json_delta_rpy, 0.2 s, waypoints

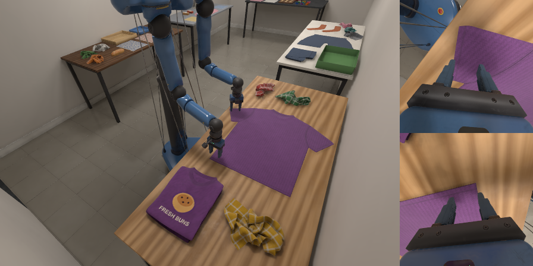R 464 -310 854, 0 0 -100, -100 8 0, 52. L 376 153 856, 0 0 -100, 83 56 0, 52. Base. Camera 858 -1035 1798, -41 60 -68, 84 54 -4

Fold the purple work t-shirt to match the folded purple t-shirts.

{"right": {"position": {"x": 6.2, "y": 4.5, "z": -6.3}, "rotation": {"roll": 0.0, "pitch": 0.0, "yaw": 4.0}}, "left": {"position": {"x": -3.3, "y": 10.1, "z": -7.3}, "rotation": {"roll": 0.0, "pitch": 0.0, "yaw": -2.5}}, "base": {"forward": 0.0, "left": -0.1, "turn_left": 0.0}}
